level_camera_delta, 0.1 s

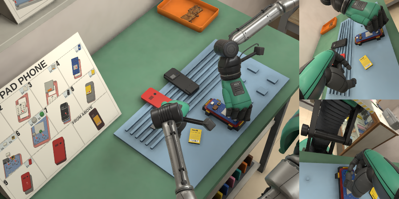R 261 1140 860, 1 100 0, 34 -1 -94, 0, tips 18 36 106, 19 54 108, 7 44 67, -10 41 60, -21 40 55. L 77 1090 773, 1 100 0, -26 0 -97, 14, tips 15 -26 124, 15 -68 125, 6 -43 74, -10 -40 66, -22 -39 59. Base. Camera 1180, -1 78 63, 100 1 0

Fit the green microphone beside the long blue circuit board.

R500501500500500500500t500503499i501497499m500500500r500500500l500500500 L500500500t500500500i500500500m500500500r500500500l500500500 B500500500
